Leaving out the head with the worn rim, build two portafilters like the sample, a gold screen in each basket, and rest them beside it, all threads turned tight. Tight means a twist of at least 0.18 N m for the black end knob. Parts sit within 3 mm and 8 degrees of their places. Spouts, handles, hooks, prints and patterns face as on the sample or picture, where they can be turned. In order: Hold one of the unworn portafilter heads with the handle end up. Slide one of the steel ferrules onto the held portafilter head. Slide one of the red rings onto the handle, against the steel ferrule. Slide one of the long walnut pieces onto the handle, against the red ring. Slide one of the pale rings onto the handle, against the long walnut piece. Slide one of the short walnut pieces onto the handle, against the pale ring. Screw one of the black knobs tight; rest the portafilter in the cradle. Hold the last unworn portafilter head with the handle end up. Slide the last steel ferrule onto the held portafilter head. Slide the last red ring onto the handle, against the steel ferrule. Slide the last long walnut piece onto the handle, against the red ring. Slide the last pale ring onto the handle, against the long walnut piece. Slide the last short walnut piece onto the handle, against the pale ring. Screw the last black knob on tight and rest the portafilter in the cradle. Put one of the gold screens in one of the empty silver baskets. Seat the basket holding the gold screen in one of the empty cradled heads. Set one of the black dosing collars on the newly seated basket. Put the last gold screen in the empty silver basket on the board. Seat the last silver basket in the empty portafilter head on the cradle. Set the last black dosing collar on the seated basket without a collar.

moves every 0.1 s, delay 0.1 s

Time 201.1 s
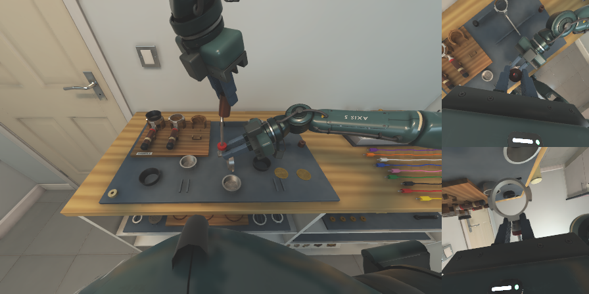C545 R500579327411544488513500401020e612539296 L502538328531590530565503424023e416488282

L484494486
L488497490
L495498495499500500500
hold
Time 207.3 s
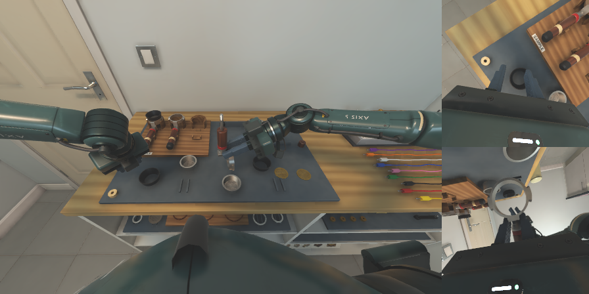C545 R500578327411544488513500401020e612539296 L427590323465588533569500573039e384512275

L472512482500481500500e484519488
L474512482499482500500e485520488
L476511484499484500500
L482508488500487501500
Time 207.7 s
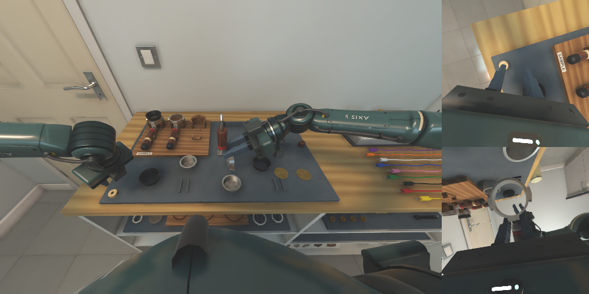C545 R500578327411544488513500401020e613539296 L416595316458588522546500589039e378519270

L488505492500491501500e493510494
L494502496500495500500e497507497
hold
hold
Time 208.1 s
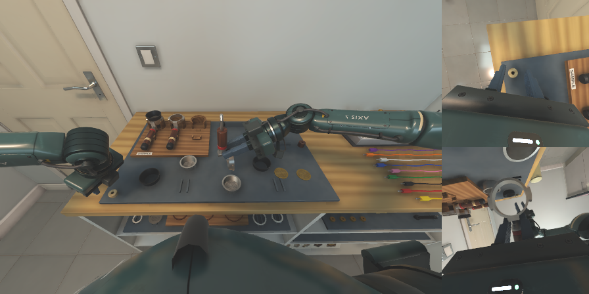C545 R500579327411544488513500401020e612539296 L410598312455588516533500594039e375523267

L500500500
L500502500
L500510499
L500520499500501500500e499514504
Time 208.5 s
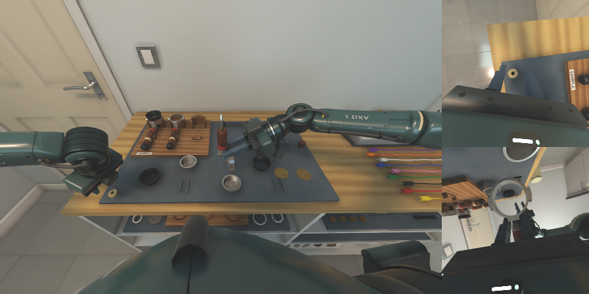C545 R500578327411544488513500401020e612539296 L410598312455588516533500594039e375523267

L500524500e499520505
L500523500
L500519500
L500513500
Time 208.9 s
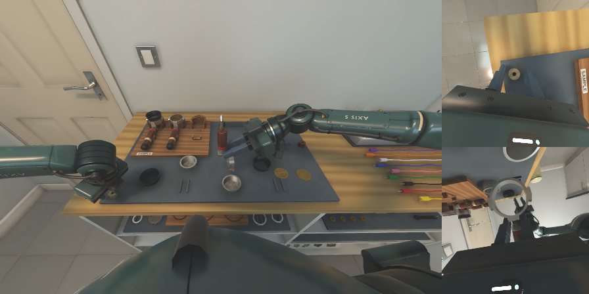C545 R500579327411544488513500401020e613539296 L410607312455588516534500594039e375529269

L500507500
hold
hold
L500500500500500500461
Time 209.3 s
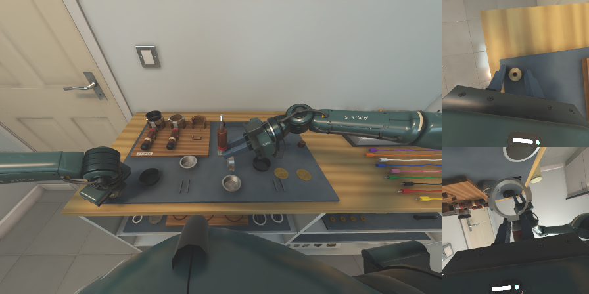C545 R500579327411544488513500401020e612540296 L410611312455588516534500594039e375531270

hold
hold
hold
hold
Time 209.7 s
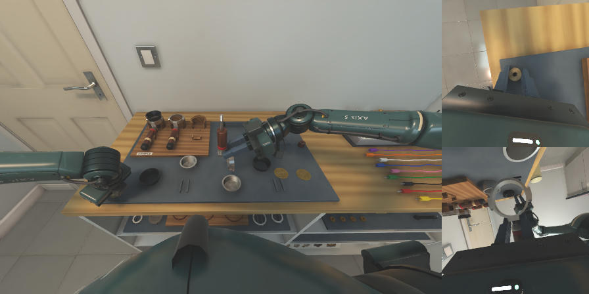C545 R500579327411544488513500401020e612540296 L410611312455588516534500594026e375531270

hold
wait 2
L501487500500501500500
L504473502500503500500
L513467509500509500500
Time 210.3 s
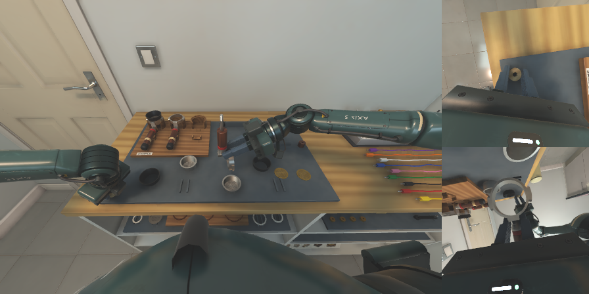C545 R500579327411544488513500401020e612540296 L410607312455588517535500594025e375530270

L522469515500515500500
L528473518500519500500
L529476518500520500500e511483511
L529478519500520500500
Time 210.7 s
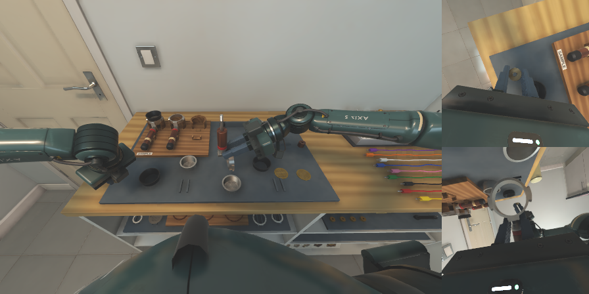C545 R500579327411544488513500401020e612539296 L419595318460588526555500584025e377525271

L529478519501520500500
L529479518501520500500
L529479517500520500500
L529478516500520500500
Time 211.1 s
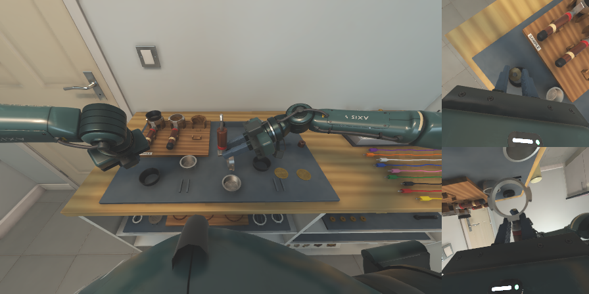C545 R500579327411544488513500401020e612539296 L432586326469588537576500565025e382519276

L529478514500520500500e510487506
L529479511501520500500e509487504
L528479508501520500500
L527479506500520500500
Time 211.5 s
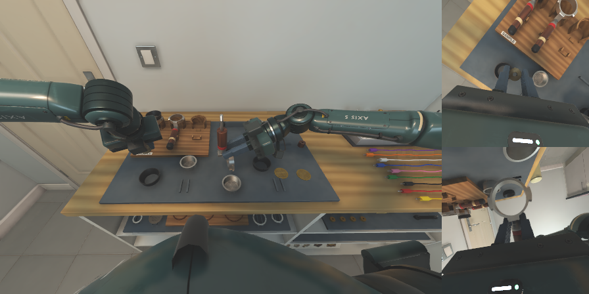C545 R500579327411544488513500401020e612539296 L444577331480587545592500540025e386513279

L527478504500520500500
L527479501500520499500
L527479499501520500500
L526478497501520500500
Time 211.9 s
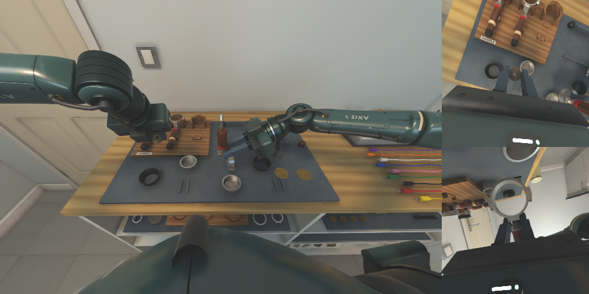C545 R500579327411544488513500401020e612539296 L455568332494587548599500512025e388510279

L526478494500520500500
L525479492500520500500e503492498
L525479490500520500500e504492499
L524479489500519500500e503493499
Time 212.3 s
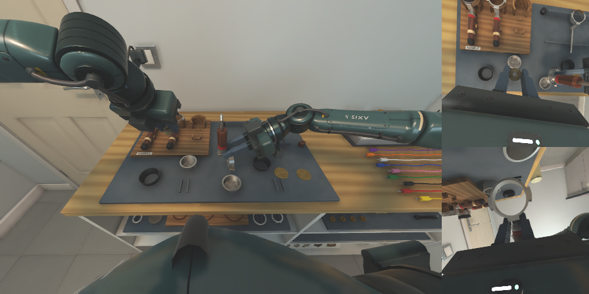C545 R500578327411544488513500401020e612539296 L466558330508587549598501482025e390507279

L524479489500519499500e504495500
L525479489500520499500
L525479489500520500500
L527481491500520500500
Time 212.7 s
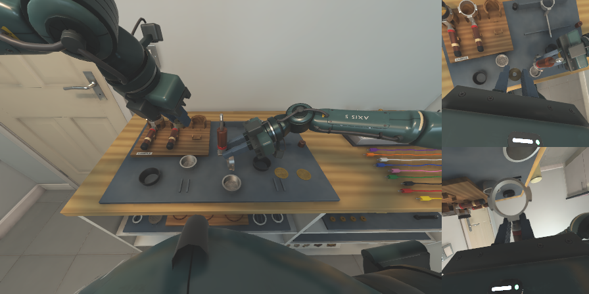C545 R500578327411544488513500401020e612539296 L475550326521587545591500459025e392505279

L528483494500520500500
L530486497500519500500
L529489499500517500500
L525493501501514500500
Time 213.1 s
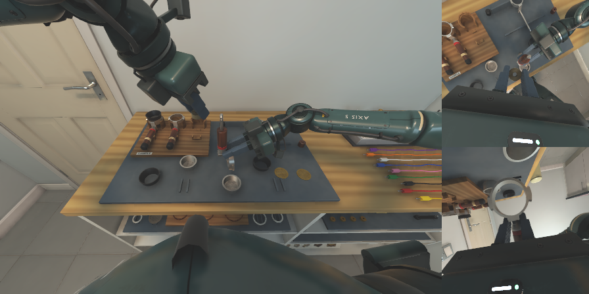C545 R500578327411544488513500401020e612539296 L488543323533587536574500432025e397504283

L517496502501509499500
L509498501500505499500
hold
hold
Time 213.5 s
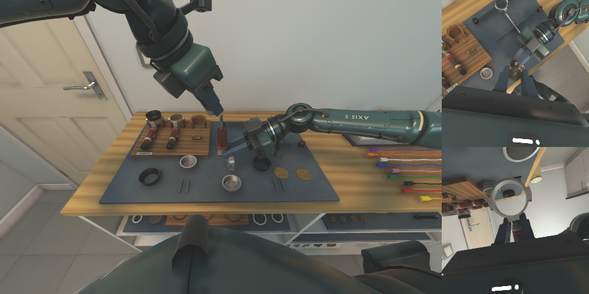C545 R500578327411544488513500401020e612539296 L495541323538587532565500424025e402505287

hold
L506500506
L512501511499500499500
L512504511
L508506507
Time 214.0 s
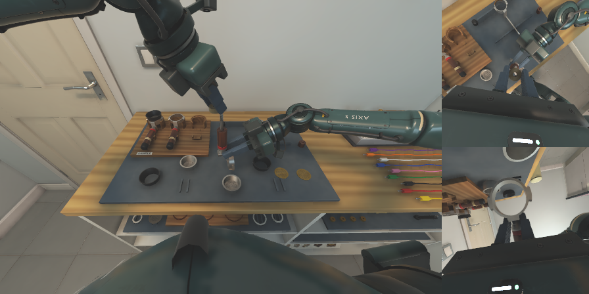C545 R500578327411544488513500401020e613539296 L497541326538587532565499424025e404505289

L504507503
L502509500
L500510500
L500509500e498500499
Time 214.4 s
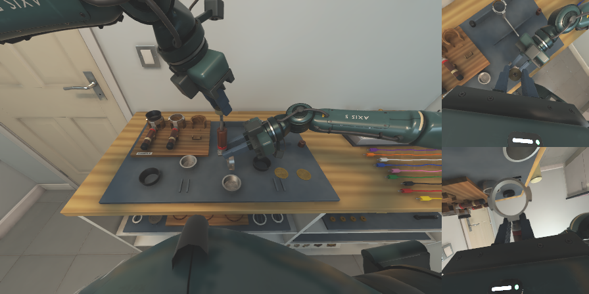C545 R500578327411544488513500401020e612539296 L499544327539587531565499424025e406506291

hold
L500501499
hold
hold
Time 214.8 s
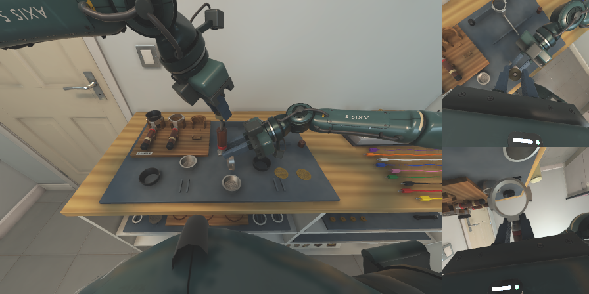C545 R500578327411544488513500401020e612539296 L499547327539587532565499424025e406506291

L500510500
L500519501499500499500
L501521501
L501516500500500500514
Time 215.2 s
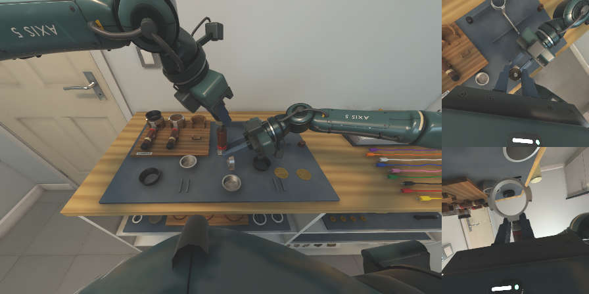C545 R500578327411544488513500401020e612539296 L499552327539587531565498424025e405508291

L501509499
L500504499500500500500
hold
hold
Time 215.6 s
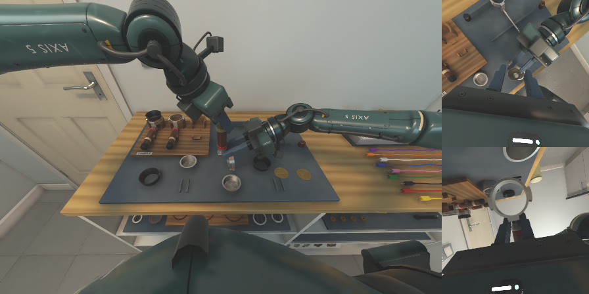C545 R500578327411544488513500401020e612539296 L500555327539587531565498424039e405510292

hold
L492499493
L483498486
L475497482
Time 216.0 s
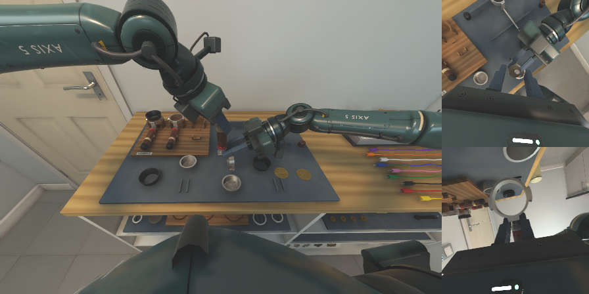C545 R500578327411543488513500401020e612539296 L498555326539587531565498424039e404510291

L473497482
L478497483
L487498485
L495500491
